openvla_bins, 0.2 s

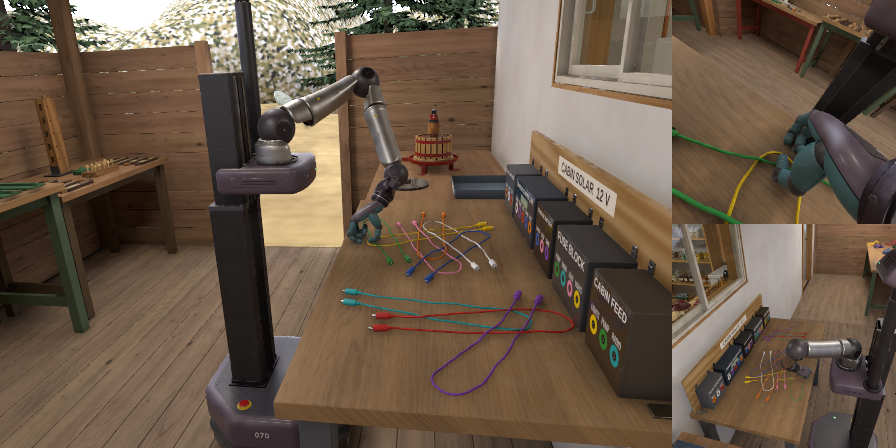R 89 64 1422, 8 100 -3, -99 8 -8, 7, tips 18 31 105, 18 63 107, 6 43 74, -10 40 66, -21 39 60. Base. Camera 1309, -5 -95 -32

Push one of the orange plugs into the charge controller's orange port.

128 128 128 128 128 128 5 128 133 126 128 125 127 128 128 126 128 128 126 128 128 126 128 128 128
